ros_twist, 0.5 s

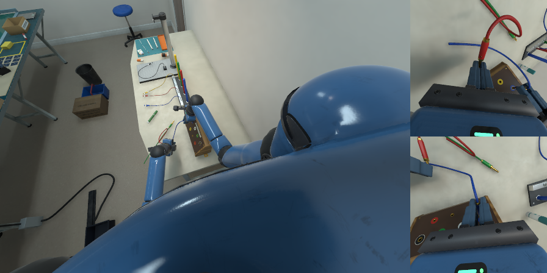R 572 -155 931, 25 28 -93, 94 -29 17, 11. L 492 -18 866, 45 -34 -83, 66 -49 56, 5. Camera 85 -30 1685, 39 -22 -90, -49 -87 0

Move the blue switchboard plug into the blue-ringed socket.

right_twist: {linear: {x: -0.003, y: -0.019, z: -0.014}, angular: {x: 0.00, y: 0.00, z: 0.00}}
right_gripper: {position: 0.007}
left_twist: {linear: {x: 0.000, y: 0.001, z: 0.000}, angular: {x: 0.00, y: 0.00, z: 0.00}}
left_gripper: {position: 0.000}
